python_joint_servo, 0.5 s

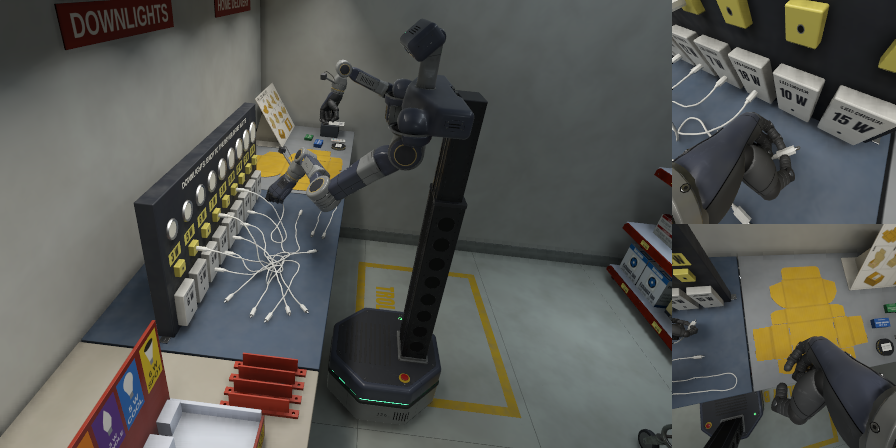R joints 92 88 -68 101 97 -100 54, 357 -387 302, -27 51 -82, 69 -49 -53, 10, tips 17 29 106, 18 65 108, 6 43 75, -10 41 66, -21 39 59. L joints -9 53 -71 64 18 -79 133, 545 -117 50, 20 -49 -85, -62 -73 28, 1, tips 18 -35 105, 19 -57 107, 6 -45 63, -11 -43 55, -22 -42 51. Torso joints 643. Base. Camera 227 1400 850, 3 -86 -50, -99 -8 8
right.servo_j([1.611, 1.542, -1.181, 1.767, 1.697, -1.739, 0.944])
right.gripper.move(0.010)
right.move_thumb(0.017, 0.029, 0.106)
right.move_index(0.018, 0.065, 0.108)
right.move_middle(0.006, 0.043, 0.075)
right.move_ring(-0.010, 0.041, 0.066)
right.move_little(-0.021, 0.039, 0.059)
left.servo_j([-0.156, 0.931, -1.244, 1.111, 0.317, -1.380, 2.324])
left.gripper.move(0.001)
left.move_thumb(0.018, -0.035, 0.105)
left.move_index(0.019, -0.057, 0.107)
left.move_middle(0.006, -0.045, 0.063)
left.move_ring(-0.011, -0.043, 0.055)
left.move_little(-0.022, -0.042, 0.051)
torso.move(0.643)
base.move(0.000, 0.000, 0.000)

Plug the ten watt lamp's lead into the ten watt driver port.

right.gripper.move(0.009)
right.move_thumb(0.018, 0.030, 0.106)
right.move_index(0.017, 0.065, 0.108)
right.move_middle(0.006, 0.043, 0.074)
right.move_ring(-0.010, 0.040, 0.066)
left.servo_j([-0.207, 0.916, -1.115, 1.073, 0.333, -1.502, 2.596])
left.gripper.move(0.000)
left.move_thumb(0.019, -0.046, 0.099)
left.move_index(0.021, -0.046, 0.100)
left.move_middle(0.006, -0.044, 0.063)
